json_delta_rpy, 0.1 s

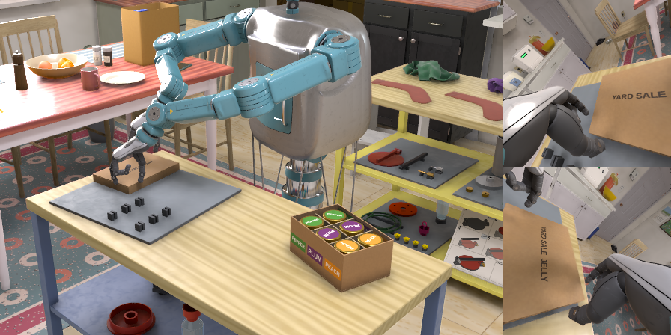R 485 -220 52, 0 0 -100, 92 -40 0, 36, tips 15 12 125, 15 82 126, 6 43 74. L 622 -27 51, 0 0 -100, -92 40 0, 36, tips 15 -12 124, 15 -82 125, 6 -44 74. Base. Camera 1270 1632 854, -50 -77 -40, -84 54 1

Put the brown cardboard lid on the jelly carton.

{"right": {"position": {"x": -0.6, "y": 0.1, "z": -6.1}, "grip": 0.31, "thumb": {"thumb_x": 0.0, "thumb_y": 2.0, "thumb_z": 0.0}, "index": {"index_x": 0.0, "index_y": -2.0, "index_z": 0.0}}, "left": {"position": {"x": 0.1, "y": -0.3, "z": -5.9}, "rotation": {"roll": 0.1, "pitch": 0.2, "yaw": -0.1}, "grip": 0.31, "thumb": {"thumb_x": 0.0, "thumb_y": -2.0, "thumb_z": 0.0}, "index": {"index_x": 0.0, "index_y": 2.0, "index_z": 0.0}}}
